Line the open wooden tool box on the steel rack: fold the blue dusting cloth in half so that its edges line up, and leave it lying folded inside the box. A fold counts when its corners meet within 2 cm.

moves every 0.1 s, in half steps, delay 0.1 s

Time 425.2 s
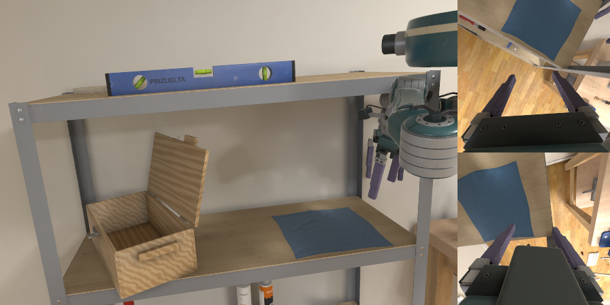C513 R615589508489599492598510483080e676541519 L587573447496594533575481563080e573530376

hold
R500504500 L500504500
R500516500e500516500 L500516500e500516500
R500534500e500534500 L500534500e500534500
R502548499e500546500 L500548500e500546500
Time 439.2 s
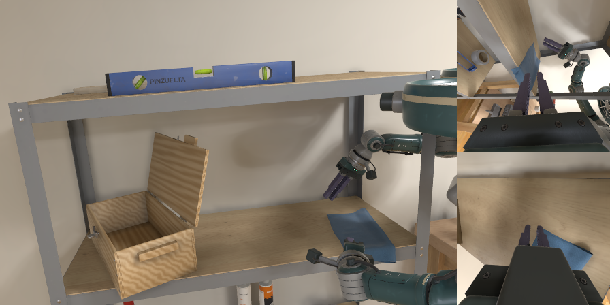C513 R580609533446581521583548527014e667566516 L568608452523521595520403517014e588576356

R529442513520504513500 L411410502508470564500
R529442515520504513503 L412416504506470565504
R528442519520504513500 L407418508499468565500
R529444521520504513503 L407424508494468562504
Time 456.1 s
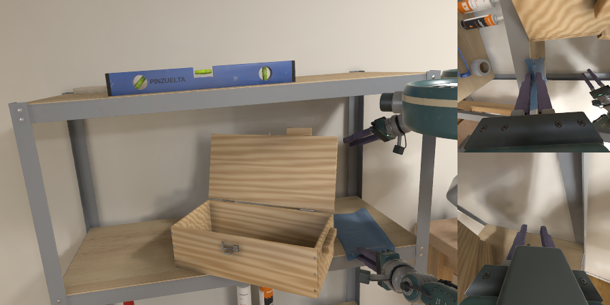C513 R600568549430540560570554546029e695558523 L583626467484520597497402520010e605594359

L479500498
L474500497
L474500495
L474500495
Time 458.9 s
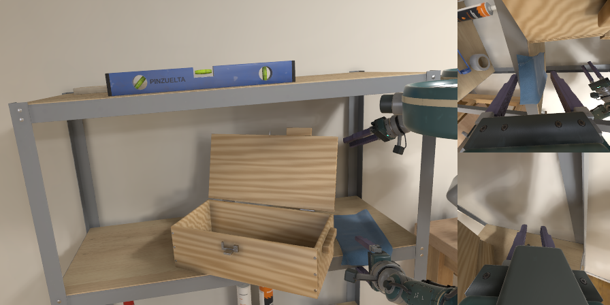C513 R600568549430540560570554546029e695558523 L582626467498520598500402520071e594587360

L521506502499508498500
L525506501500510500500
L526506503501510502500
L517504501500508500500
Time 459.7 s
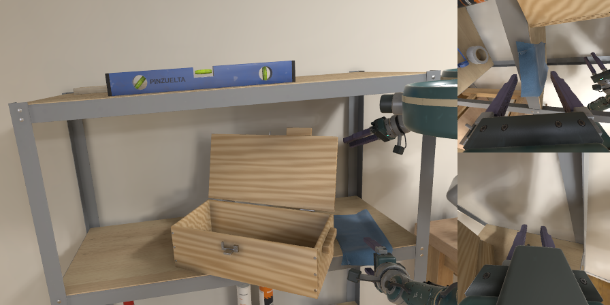C513 R600568549430540560570554546029e695558523 L588627467506520598501402520071e593586362

L491500511500504500486
L491498507500504500500
L496500495498502501472
L501498487
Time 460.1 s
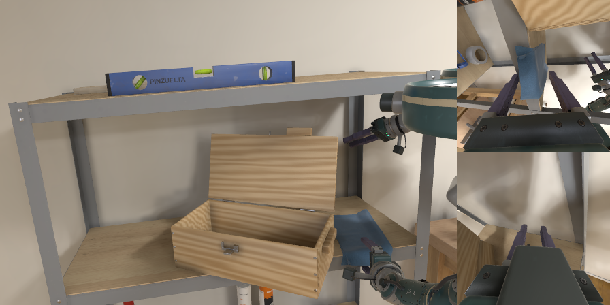C513 R600568549430540560570554546029e695558523 L586627469508521598502402520062e591586364

L501496483500500500472
L500496484
L498496484500500500476
L499496488
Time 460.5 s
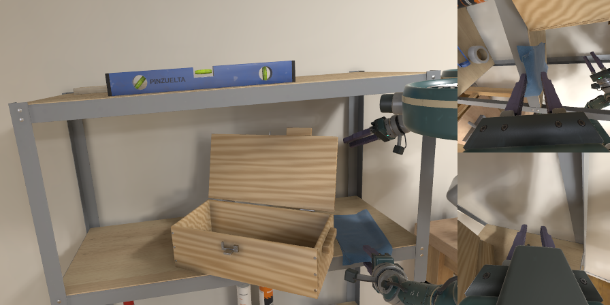C513 R600568549430540560570554546029e695558523 L586626465508521597502402521026e591584361

L499498490
hold
hold
hold
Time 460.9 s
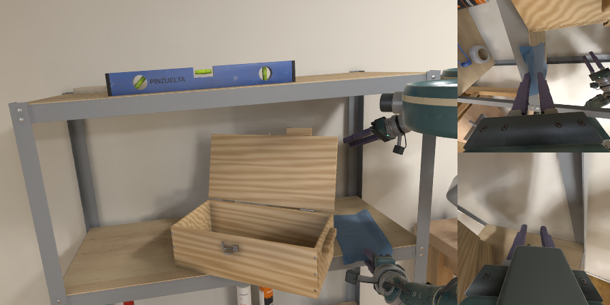C513 R600568549430540560570554546029e695558523 L586626464508521597502402521015e591583359

L500498500500500500492
hold
hold
hold
hold
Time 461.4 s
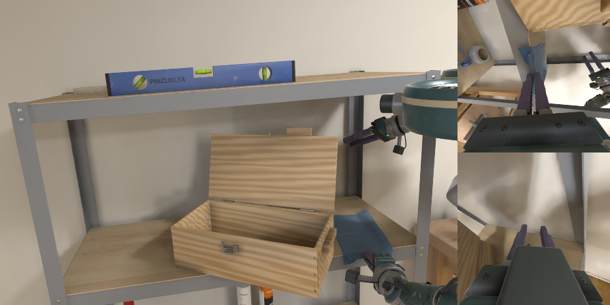C513 R600568549430540560570554546029e695558523 L586626464508521597502402521005e591583359

hold
L500500500500500500495
hold
hold
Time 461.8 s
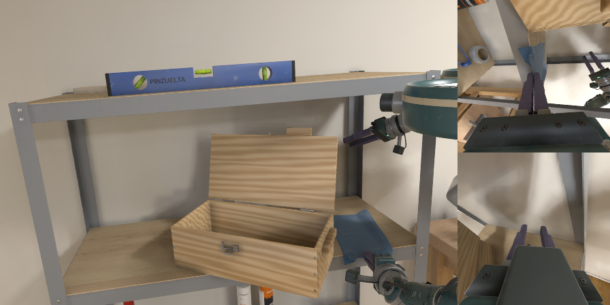C513 R600568549430540560570554546029e695558523 L586626464508521597502402521002e591583359

hold
L501488502
L502464506
L501444510502500499500
L502434514
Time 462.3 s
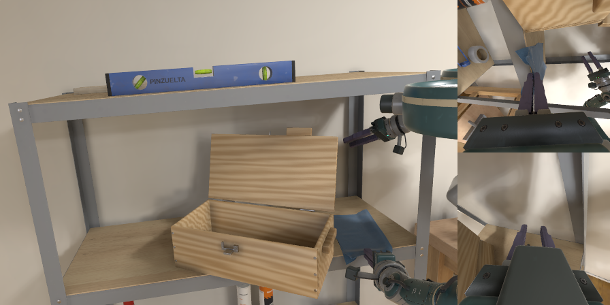C513 R600568549430540560570554546029e695558523 L586622464508521597502402521002e590582358

L502426516504502501500
L503420518506504500500
L503414518508504500500
L505412517508504498500
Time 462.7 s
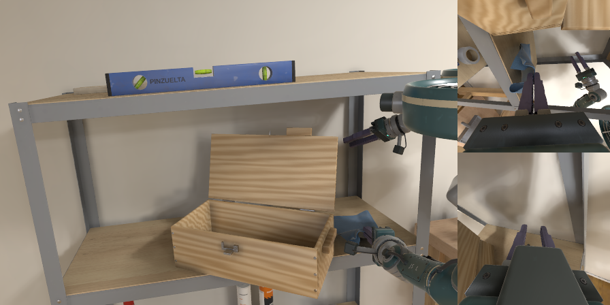C513 R600568549430540560570554546029e695558523 L587607467509519598502402519002e587576357

L505412519508504498500
L503412520510504499500
L503412518510504499500
L504412515510504499500
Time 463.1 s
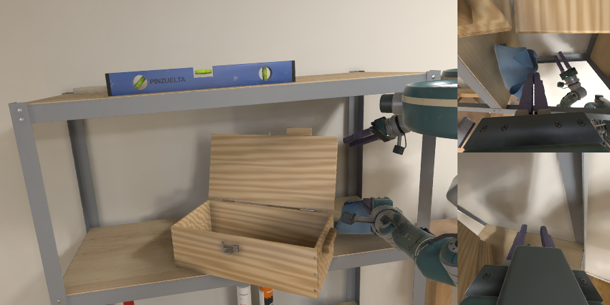C513 R600568549430540560570554546029e695558523 L588589471512513598502401513002e582568358

L504416513510504499500
L503418512512504499500
L501416510514504498500
L500416508515504496500
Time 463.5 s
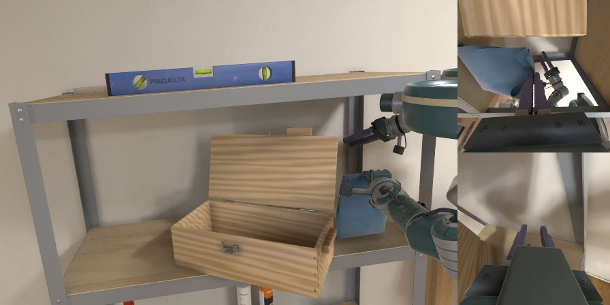C513 R600568549430540560570554546029e695558523 L588571474514506599501400506002e579561360

L502416506515506496500
L502418506516506498500
L500420506516504498500
L500418506516504498500
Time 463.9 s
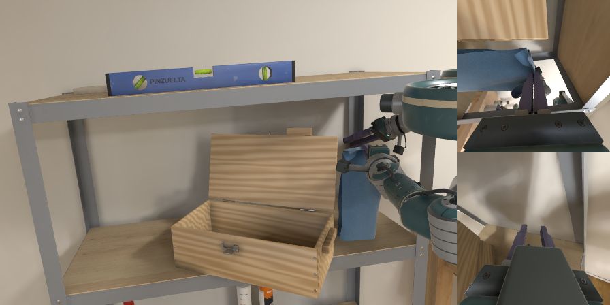C513 R600568549430540560570554546029e695558523 L589554476518496598499400496002e578556361

L500418506516504498500
L500418506516504498500
L501436504512504499500
L501466502
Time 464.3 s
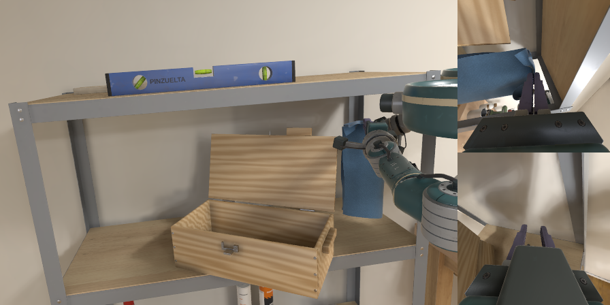C513 R600568549430540560570554546029e695558523 L589537477521485597497401485002e576552364

hold
hold
hold
hold
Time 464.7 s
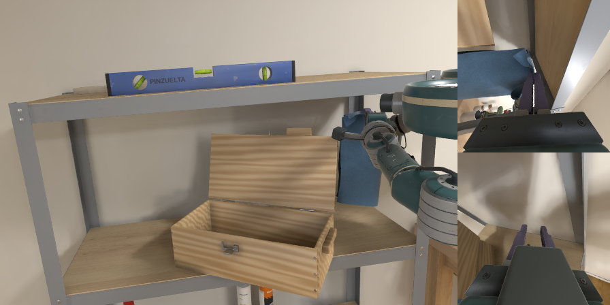C513 R600568549430540560570554546029e695558523 L589532477522482596497402482002e576550365

hold
L499502498
hold
hold
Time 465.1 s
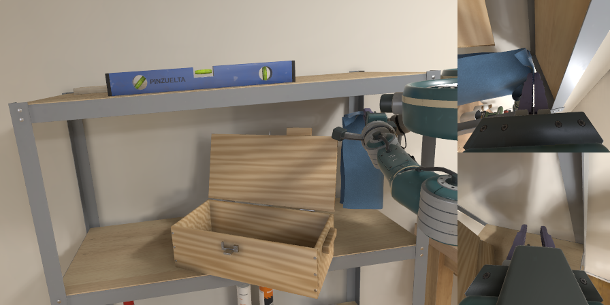C513 R600568549430540560570554546029e695558523 L589533477522482596497402482002e576551364

hold
hold
hold
hold
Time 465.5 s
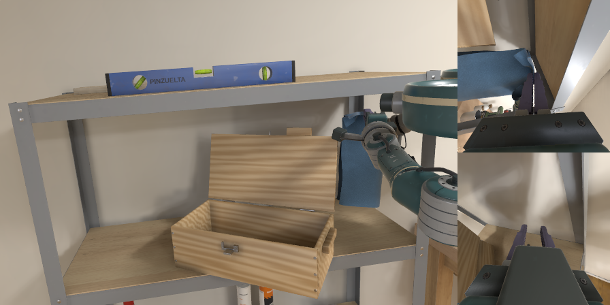C513 R600568549430540560570554546029e695558523 L589533477522482596497402483002e576551364

hold
hold
hold
hold
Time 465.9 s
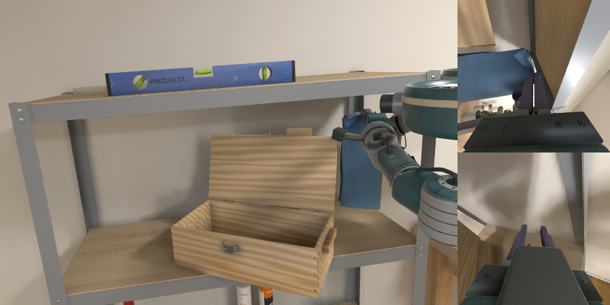C513 R600568549430540560570554546029e695558523 L589533477522482596497402483002e576551364

hold
hold
hold
hold
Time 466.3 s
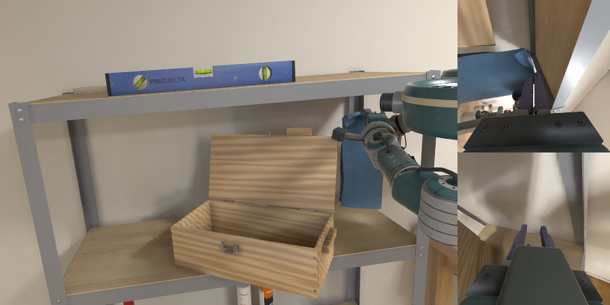C513 R600568549430540560570554546029e695558523 L589533477522482596497402483002e576551364

hold
hold
hold
hold
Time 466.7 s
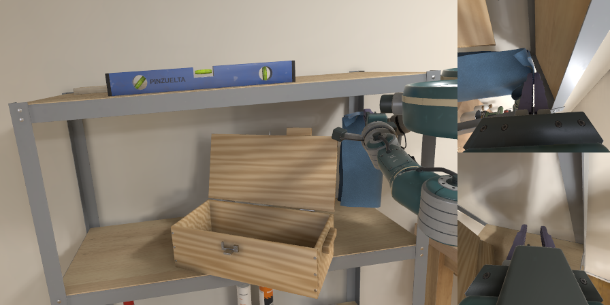C513 R600568549430540560570554546029e695558523 L589533477522482596497402483002e576551364

hold
hold
hold
hold
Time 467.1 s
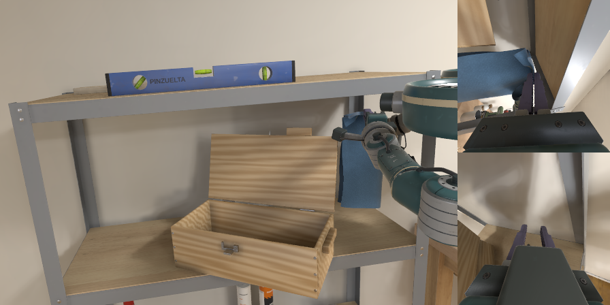C513 R600568549430540560570554546029e695558523 L589533477522482596497402483002e576551364

hold
hold
hold
hold
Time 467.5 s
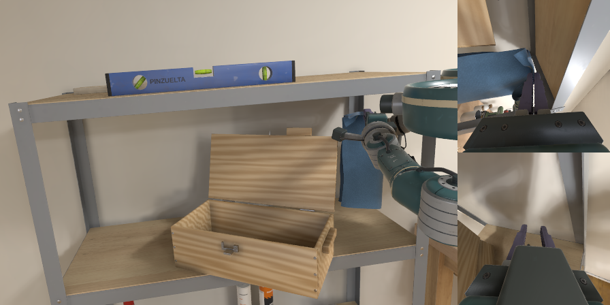C513 R600568549430540560570554546029e695558523 L589533477522482596497402483002e576551364

hold
hold
hold
hold
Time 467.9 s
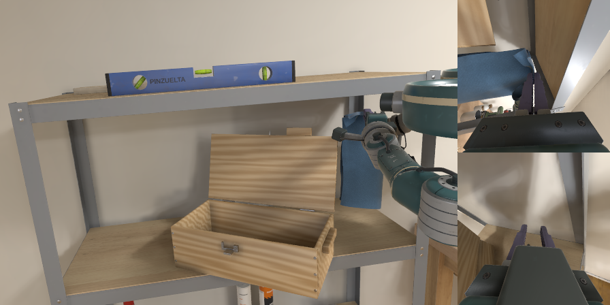C513 R600568549430540560570554546029e695558523 L589533477522482596497402483002e576551364

hold
hold
hold
hold
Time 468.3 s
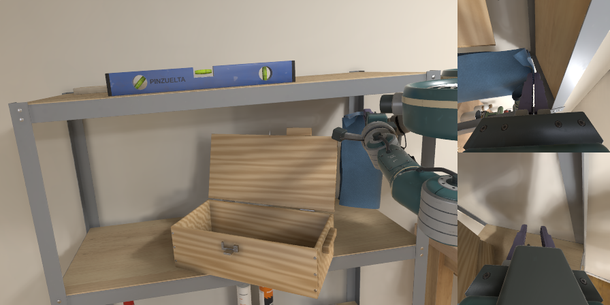C513 R600568549430540560570554546029e695558523 L589533477522482596497402483002e576551364

hold
hold
hold
hold
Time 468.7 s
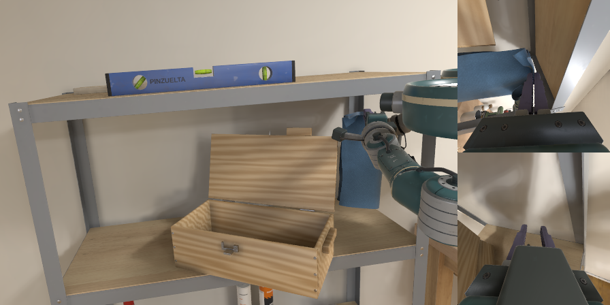C513 R600568549430540560570554546029e695558523 L589533477522482596497402483002e576551364

hold
hold
hold
hold
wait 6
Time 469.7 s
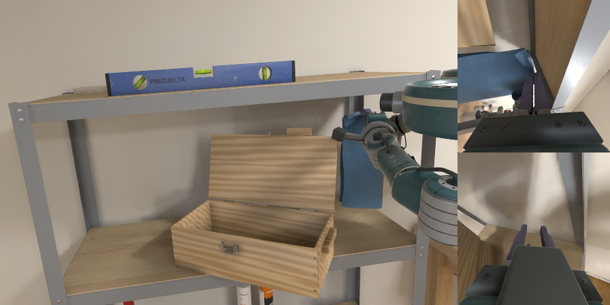C513 R600568549430540560570554546029e695558523 L589533477522482596497402483002e576551364

Re500500500 Le501510502
hold
hold
L490500480506498498500e509524487
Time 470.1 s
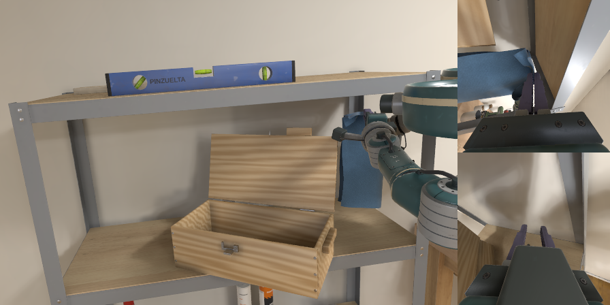C513 R600568549430540560570554546029e695558523 L589533477522482596497402483002e576552364

L478500452513496496500e523550462
L468502432520494497500e535558447
L465500429522494496500e539550447
L460498430520490497500e540538451
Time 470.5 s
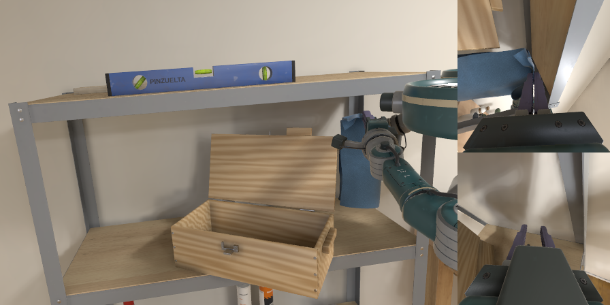C513 R600568549430540559570554546029e695558523 L585533469519475595495403475002e580559358

L445498437516482498500e539526456
L430498445513476501500e533514464
L420498458508468500500
L411498471504462499500
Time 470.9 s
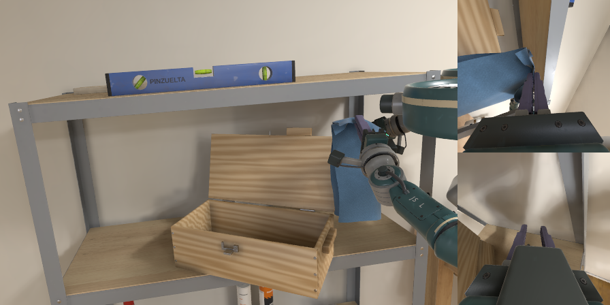C513 R600568549430540559570554546029e695558523 L574533455508464593498407464002e588564348

L406498485499458498500
L405498495498456499500
L406498506496454499500
L406500514495454497500
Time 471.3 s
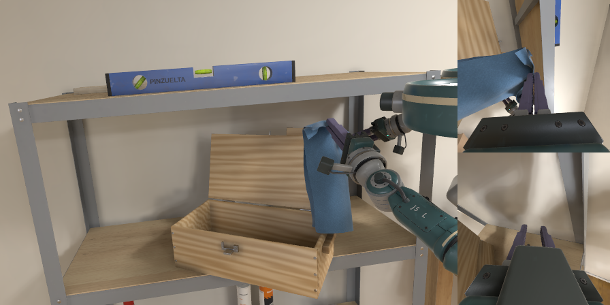C513 R600568549430540560570554546029e695558523 L555533452481464591507407465002e589568348

L410500519493456496500
L413502524490456494500
L417506530490458493500
L422510532489462491500
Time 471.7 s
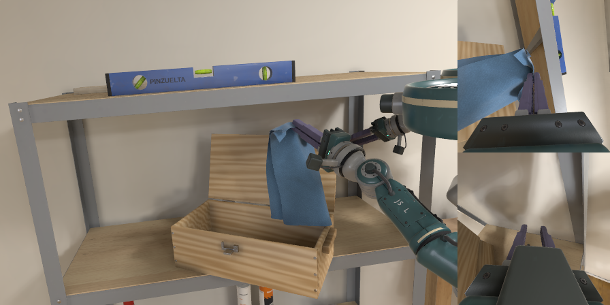C513 R600568549430540560570554546029e695558523 L536533455453470583515405474002e585574359

L426514533489468491500
L434518531489476491500
L438524532489480489500
L442526529489482489500
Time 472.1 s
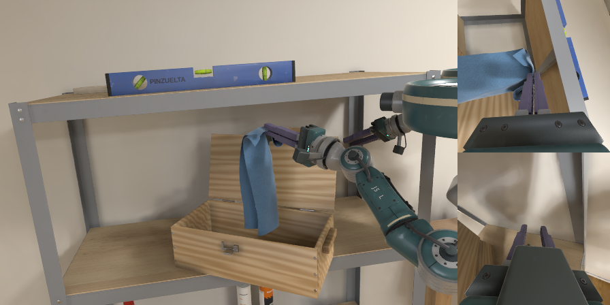C513 R600568549430540560570554546029e695558523 L521536462433479571514402484002e580576375

L444528528490486488500
L445528528491488490500
L448528529491490490500
L450530529490490488500
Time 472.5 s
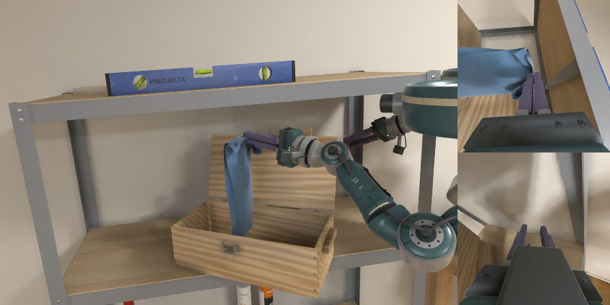C513 R600568549430540560570554546029e695558523 L509541467424489565507401492002e578573386

L449530527490490488500
L449528527490490488500
L447528527491490490500
L447530527491490490500
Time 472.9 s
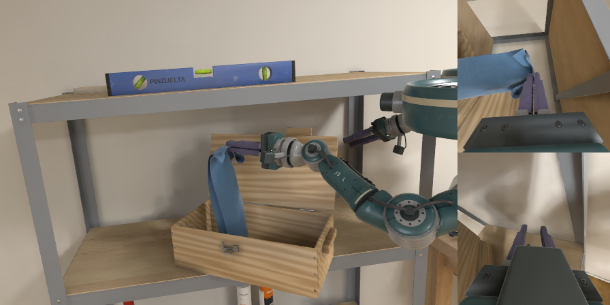C513 R600568549430540560570554546029e695558523 L498547473419500559499400499002e577568396

L455534525490492488500
L466538520490494486500
L479544512490496486500
L491550505490496488500
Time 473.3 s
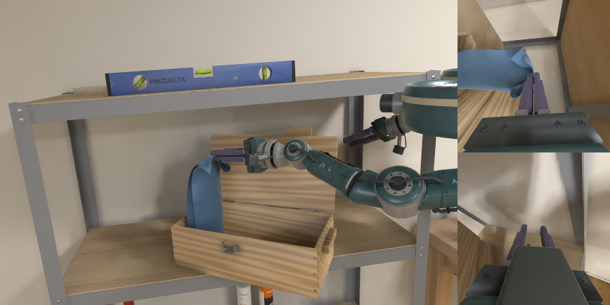C513 R600568549430540560570554546029e695558523 L488555478416510554491401505002e578559408

L500552500490498488500
L508554498490500486500
L520552490491500482500
L533548484488498480500
